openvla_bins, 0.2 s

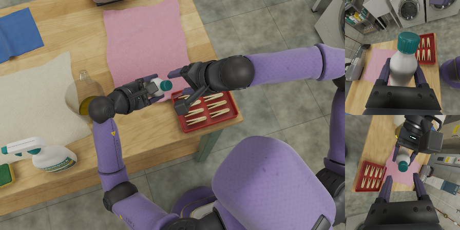R 18 -76 716, -59 2 80, -62 -66 -44, 46. L -44 -76 806, 67 -36 66, 30 93 20, 45. Camera 994, 0 -33 -94

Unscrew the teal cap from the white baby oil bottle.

126 128 131 128 128 128 173 128 128 128 128 128 128 135
